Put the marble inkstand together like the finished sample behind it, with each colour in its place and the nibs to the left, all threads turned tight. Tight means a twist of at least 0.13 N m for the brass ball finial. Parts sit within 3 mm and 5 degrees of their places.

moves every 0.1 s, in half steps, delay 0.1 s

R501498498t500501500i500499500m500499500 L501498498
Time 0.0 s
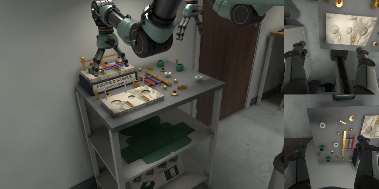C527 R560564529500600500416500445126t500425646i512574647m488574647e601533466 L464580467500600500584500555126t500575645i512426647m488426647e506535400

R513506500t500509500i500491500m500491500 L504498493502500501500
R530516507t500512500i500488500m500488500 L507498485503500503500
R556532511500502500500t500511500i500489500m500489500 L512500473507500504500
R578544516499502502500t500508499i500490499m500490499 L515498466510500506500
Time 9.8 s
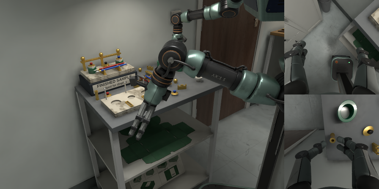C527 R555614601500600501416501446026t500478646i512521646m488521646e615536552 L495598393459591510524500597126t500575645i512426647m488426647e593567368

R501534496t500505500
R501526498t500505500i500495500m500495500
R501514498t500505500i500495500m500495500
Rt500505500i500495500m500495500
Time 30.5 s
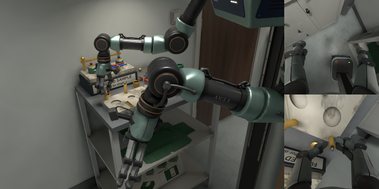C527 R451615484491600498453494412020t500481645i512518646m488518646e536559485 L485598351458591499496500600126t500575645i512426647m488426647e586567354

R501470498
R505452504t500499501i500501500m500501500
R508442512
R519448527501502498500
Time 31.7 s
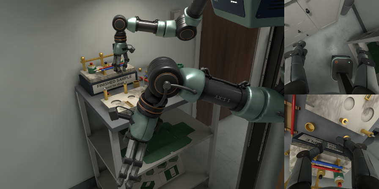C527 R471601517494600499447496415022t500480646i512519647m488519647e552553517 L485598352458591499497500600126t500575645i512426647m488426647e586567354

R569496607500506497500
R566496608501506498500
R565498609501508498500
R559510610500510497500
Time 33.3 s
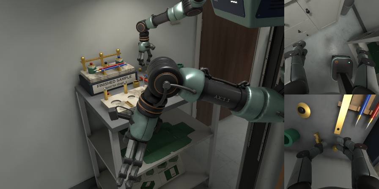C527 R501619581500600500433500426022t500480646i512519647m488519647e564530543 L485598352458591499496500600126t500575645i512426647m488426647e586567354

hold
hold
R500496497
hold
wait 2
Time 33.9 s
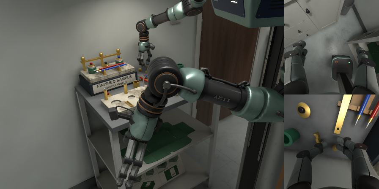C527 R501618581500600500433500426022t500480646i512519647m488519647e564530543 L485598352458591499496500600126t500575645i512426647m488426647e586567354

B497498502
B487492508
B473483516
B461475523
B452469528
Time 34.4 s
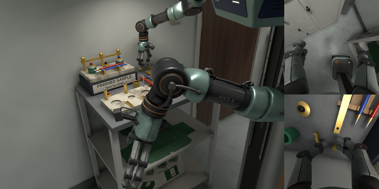C527 R501618581500600501434501425022t500480646i512519647m488519647e566530545 L489598352459591498494499600126t500575645i512426647m488426647e592567357

B451469528
B455471526
B466478521
B480486513
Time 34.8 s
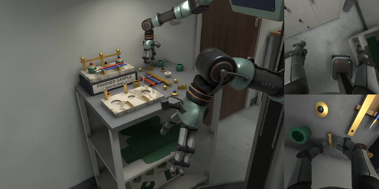C527 R510618589499600500440500420022t500480646i512519647m488519647e575530556 L516597359458590494487500599126t500575645i512426647m488426647e615567371

hold
hold
hold
hold
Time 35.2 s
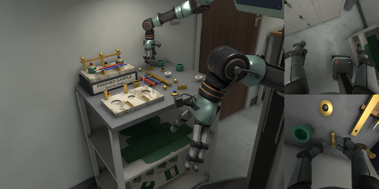C527 R509618590500600500442500418022t500480646i512519647m488519647e577530560 L521598360458591494484500599126t500575645i512426647m488426647e621567374

hold
hold
hold
hold
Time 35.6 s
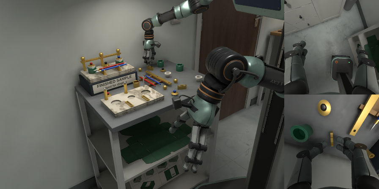C527 R509618590500600500442500418022t500480646i512519647m488519647e577530559 L521598360458591494484500599126t500575645i512426647m488426647e621567375

hold
hold
R500508497
R500520497
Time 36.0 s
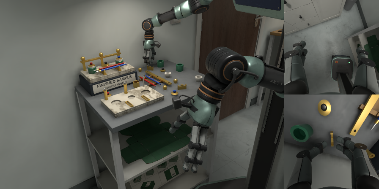C527 R509618590500600500442500418022t500480646i512519647m488519647e577530559 L521598360459591494484500599126t500575645i512426647m488426647e621567374

R498530496
R500532497t500504500i500495500m500496500
R501528498t500504498i500497499m500498499
R503520500t500509497i500493498m500494498
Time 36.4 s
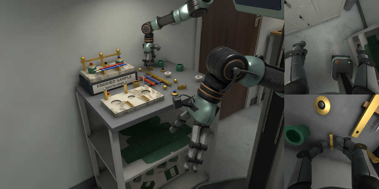C527 R508624590500600500442500418021t500481646i512519647m488519647e574534556 L521598360458591494484500599126t500575645i512426647m488426647e621567375

R503510497t500505500i500495500m500495500
Rm500497501
Rt500502501i500497501m500498501
Rt500504500i500495500m500496500
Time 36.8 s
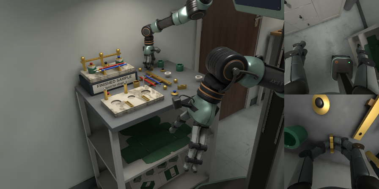C527 R508627590500600500442500418009t500487645i512513646m488514646e572536554 L521598360458591494484500599126t500575645i512426647m488426647e621567375

Rt500505500i500495500m500495500
Rt500499500i500499500m500495500
Rt500504498i500496498m500497499
Rt500512494i500491496m500492496
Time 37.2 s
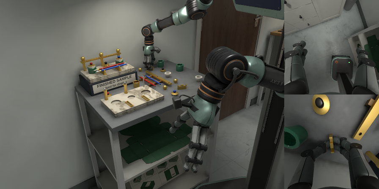C527 R508627590500600500442500418005t500489646i512510647m488511647e572536554 L521598360458591494484500599126t500575645i512426647m488426647e621567375

Rt500519490i500486493m500488494
Rt500519490m500488494
Rt500518491i500485493m500487494
hold
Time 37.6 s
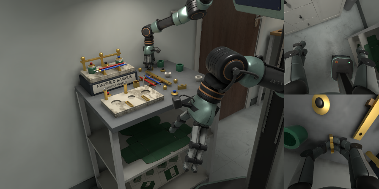C527 R508627590500600500442500418003t500490645i512509646m488510646e572536554 L521598360458591494484500599126t500575645i512426647m488426647e621567375

hold
R501494498
R502478494
R503462487499500502500
R504458467497504500500
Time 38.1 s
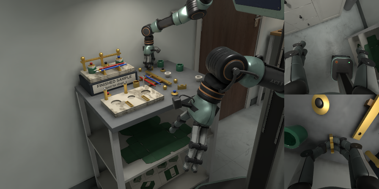C527 R508626589500600500442500418002t500490645i512509646m488510646e573535555 L521598360459591494484500599126t500575645i512426647m488426647e621567375

R503462440494508500500
R502470413494510500500
R503474393492512501500
R503478378492514501500
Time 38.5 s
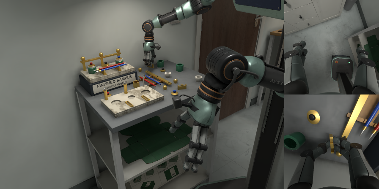C527 R509619579499600498439498421002t500490645i512509646m488510646e580530560 L521598360458591494484500599126t500575645i512426647m488426647e621567375

R503480372492516501500
R502482366492516501500
R503482369490516502500
R503482369492516504500
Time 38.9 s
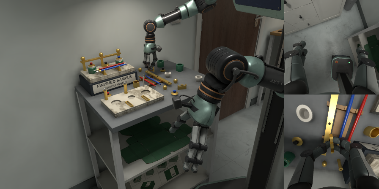C527 R509615553498600493431494428002t500490645i512509646m488510646e585530561 L521598360459591494484500599126t500575645i512426647m488426647e621567375

R504482370492516504500
R502482366492516504500
R501484368490516502500
R493488369492516504500
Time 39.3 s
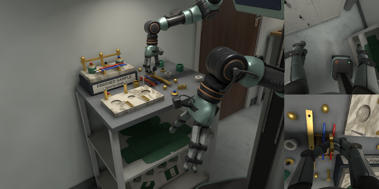C527 R509612530495599488424489436002t500490645i512509646m488510646e588540554 L521598360459591494484500599126t500575645i512426647m488426647e621567375

R483496374493514502500
R472504372492512504500
R465510382492508504500
R467516396493506502500
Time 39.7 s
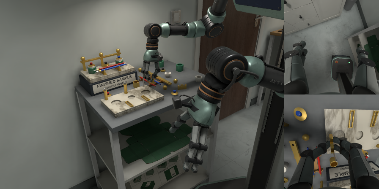C527 R506611501491598483418483446002t500490645i512509646m488510646e588558531 L521598360459591494484500599126t500575645i512426647m488426647e621567375

R473516417496504502500
R481518442496504502500
R490518463497502503500
R497514485499502502500
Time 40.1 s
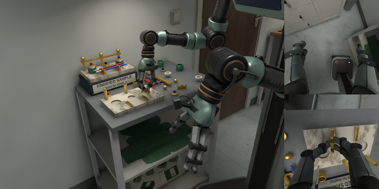C527 R500615483490597480416480450002t500490645i512509646m488510646e584566510 L521598360459591494484500599126t500575645i512426647m488426647e621567375

R500504494
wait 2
R503498500
hold
R504498501
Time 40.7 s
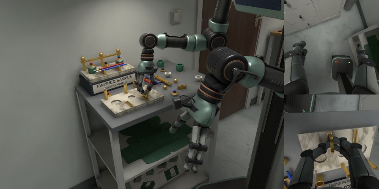C527 R499617480489597479416480450002t500490645i512509646m488510646e583566507 L521598360459591494484500599126t500575645i512426647m488426647e621567375

R503498503
hold
hold
hold
R504506501500504503500
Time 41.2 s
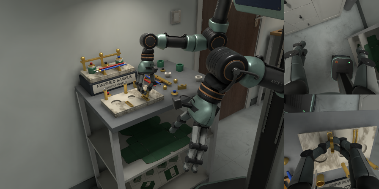C527 R499617481489597479416480450002t500490645i512509646m488510646e584566507 L521598360458591494484500599126t500575645i512426647m488426647e621567375

R506512502499506504500
R506510502500504500500
R502504504504502495500
R499504502510500488500t500517492m500486493
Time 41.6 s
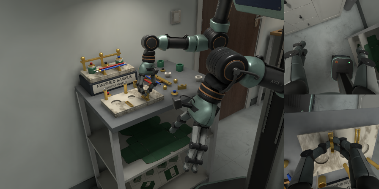C527 R499619481488597479414479453002t500490644i512509646m488510646e585567507 L521598360458591494484500599126t500575645i512426647m488426647e621567375

R496506499517498486500
R497508495523498491500
R501510493527498496500
R503506497518500500500
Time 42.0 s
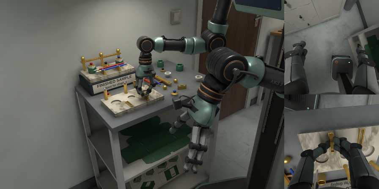C527 R499621481495600492414491450002t500490645i512509646m488510646e580567500 L521598360459591494484500599126t500575645i512426647m488426647e621567375

R503500500
R502500501502500501500
hold
hold
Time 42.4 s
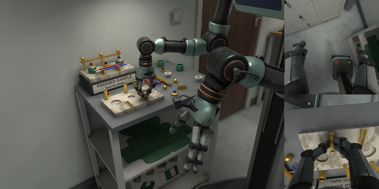C527 R499621480495600497414494450002t500490645i512509646m488510646e580567494 L521598360458591494484500599126t500575645i512426647m488426647e621567375

Rt500513494i500489495m500489495
Rt500504499i500496499m500496499
Rt500499500i500501500m500501500
Rt500498500i500502500m500502500
Rt500497500i500503500m500503500
Rt500496500i500504500m500504500
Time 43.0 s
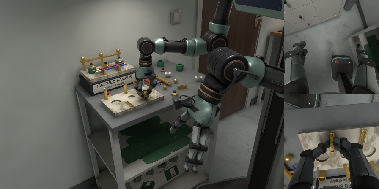C527 R499621480495600498414494450006t500489645i512511647m488512646e580567494 L521598360458591494484500599126t500575645i512426647m488426647e621567375

hold
R503498500t500497500i500503500m500502500
Rt500498500
hold
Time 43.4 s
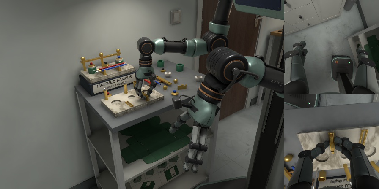C527 R499621480495600498414494450014t500484645i512515647m488515646e580567494 L521598360458591494484500599126t500575645i512426647m488426647e621567375

R503496500t500496500i500504500m500503500
R503480500
R504464501500498500500i500503500m500503500
R514454509500490500500
R530456520501482498500
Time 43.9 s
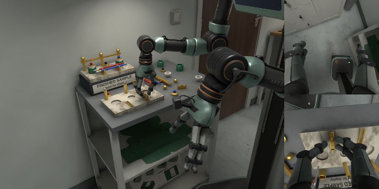C527 R499619480494600498414494450020t500481645i512518647m488518646e580567495 L521598360458591494484500599126t500575645i512426647m488426647e621567375

R550470534501470498500
R565486541501458498500
R583498554503446497500
R592506559503440497500
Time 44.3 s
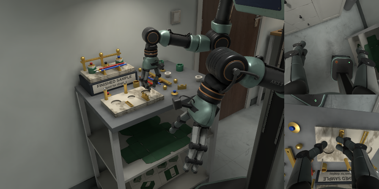C527 R508612486496600498426495433022t500480645i512519647m488519646e587567503 L521598360458591494484500599126t500575645i512426647m488426647e621567375

R599512562503434497500
R599514562501436498500
R598514561501436498500
R596514560503438497500
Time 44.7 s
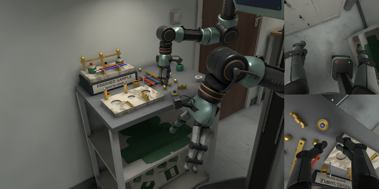C527 R527614499498600498461497408022t500480645i512519647m488519646e604561523 L521598360458591494484500599126t500575645i512426647m488426647e621567375

R584512549501446498500
R572514542503454500500
R552518531503468500500
R533518520501478498500
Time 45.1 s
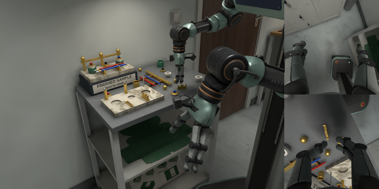C527 R544617510499600499500499400022t500480645i512519647m488519646e614544545 L521598360458591494484500599126t500575645i512426647m488426647e621567375

R516512508
R506504502500496500500
hold
hold
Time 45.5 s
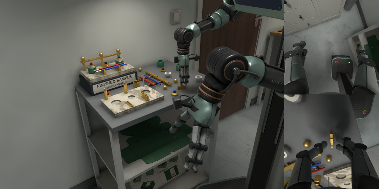C527 R548620512500600500510500401022t500480645i512519647m488519646e616540548 L521598360458591494484500599126t500575645i512426647m488426647e621567375

hold
hold
hold
R500498497
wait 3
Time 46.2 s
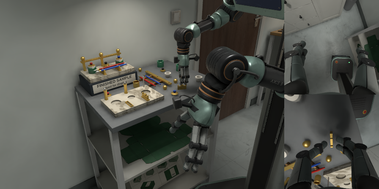C527 R548620512500600500510500401022t500480645i512519647m488519646e616541547 L521598360458591494484500599126t500575645i512426647m488426647e621567375

R501514498500502500500
R500530500t500504500i500496500m500496500
R500536500500502500500t500503499i500497499m500498499
R501530498502502501500t500508497i500494498m500494498
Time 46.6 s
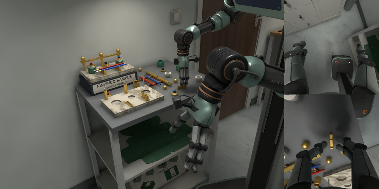C527 R548623512500600500509500400021t500481645i512519647m488518646e618543545 L521598360458591494484500599126t500575645i512426647m488426647e621567375

R501516498t500504500i500495500m500496500
hold
Rt500501502
Rt500503501i500496500m500497501
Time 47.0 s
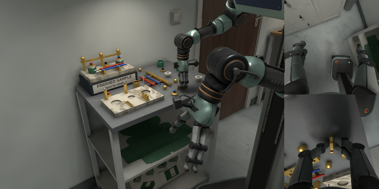C527 R548627512500600500509500400010t500486645i512513646m488514646e619546541 L521598360458591494484500599126t500575645i512426647m488426647e621567375

Rt500504500i500495500m500496500
Rt500505500i500495500m500496500
Rt500500499i500501500m500498500
Rt500508497i500495498m500495498
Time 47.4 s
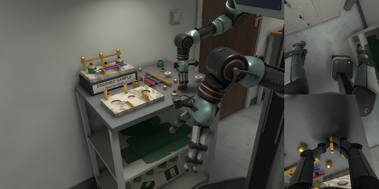C527 R548627512500600500509500400005t500488646i512510647m488511647e619546541 L521598360458591494484500599126t500575645i512426647m488426647e621567375

Rt500514493i500489495m500489495
Rt500519490i500485493m500486493
Ri500485493
Rt500518491i500485493m500486494
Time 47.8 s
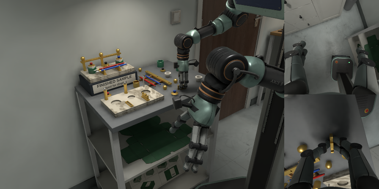C527 R548627512500600500509500400003t500490645i512510647m488510646e619546541 L521598360458591494484500599126t500575645i512426647m488426647e621567375

hold
R501496498
R498480496498502499500
R492464494498504499500
R474460484497512497500
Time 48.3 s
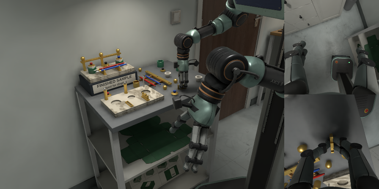C527 R548626512500600500508500400002t500490645i512510646m488510646e618546541 L521598360458591494484500599126t500575645i512426647m488426647e621567375

R453462471495522496500
R432466456493532496500
R416470445493540496500
R404472438491546498500
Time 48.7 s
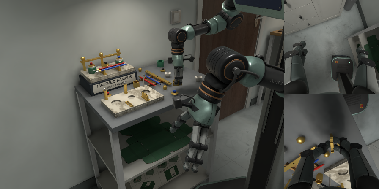C527 R539618507502600496494497400002t500490645i512510646m488510646e611550539 L521598360458591494484500599126t500575645i512426647m488426647e621567375

R397472432491548498500
R397474432491548498500
R397474432490548499500
R396476434489550501500
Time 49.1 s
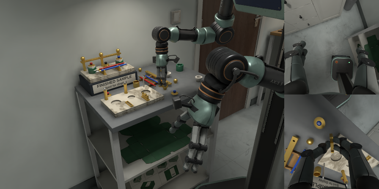C527 R519613493502599490462491408002t500490645i512510646m488510646e594563520 L521598360458591494484500599126t500575645i512426647m488426647e621567375

R396482434490550502500
R399496437490548502500
R401510438492548504500
R416520448492542504500
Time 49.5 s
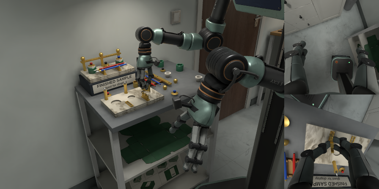C527 R497610479497598483433485428002t500490645i512510646m488510646e576566503 L521598360458591494484500599126t500575645i512426647m488426647e621567375

R432522459493534505500
R453524471496524505500
R471522481497516503500
R486514491497508503500
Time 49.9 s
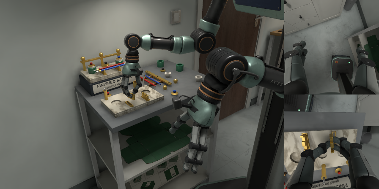C527 R482615470490597480417481447002t500490645i512510646m488510646e566564494 L521598360459591494484500599126t500575645i512426647m488426647e621567375

hold
hold
hold
hold
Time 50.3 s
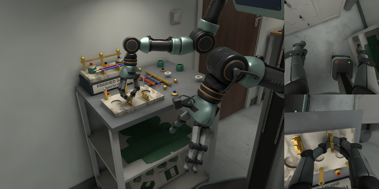C527 R480617469488597479416479451002t500490645i512510646m488510646e565564493 L521598360458591494484500599126t500575645i512426647m488426647e621567375

hold
Rt500517492i500484493
R503496503
hold
hold
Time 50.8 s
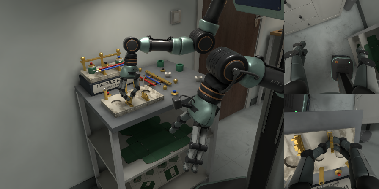C527 R480617469488597479416479450002t500490645i512509646m488510646e565564493 L521598360458591494484500599126t500575645i512426647m488426647e621567375

hold
R503506500498502499500
R503512500498504499500
R503510503501502496500
R503504503504500493500
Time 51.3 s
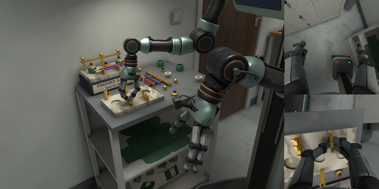C527 R480618469489597479415480452002t500490645i512509646m488510646e565564493 L521598360458591494484500599126t500575645i512426647m488426647e621567375

R499502502510498488500
R498506499517498486500
R500508494523498491500
R501510493527500496500
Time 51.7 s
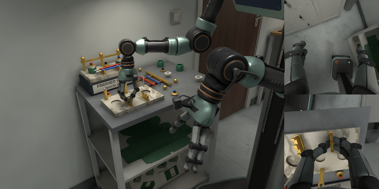C527 R479620469497599487414491450002t500490645i512509646m488510646e561562490 L521598360458591494484500599126t500575645i512426647m488426647e621567375

R504504495518500500500
R503500500
R502500501502500501500
hold
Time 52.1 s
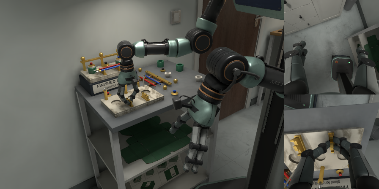C527 R479621468497600498414497449002t500490645i512509647m488510646e560561484 L521598360458591494484500599126t500575645i512426647m488426647e621567375

hold
Rt500513494i500488494m500489495
Rt500504498i500496498m500496498
Rt500499500i500501500m500501500
Rt500498500i500502500m500502500
Rt500497500i500503500m500503500
Rt500496500i500504500m500504500
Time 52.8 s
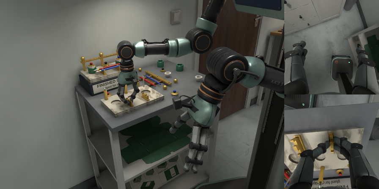C527 R479621469497600498414496449006t500488645i512511647m488512646e560561484 L521598360458591494484500599126t500575645i512426647m488426647e621567375

Rt500495500i500505500m500504500
hold
Ri500502500
hold
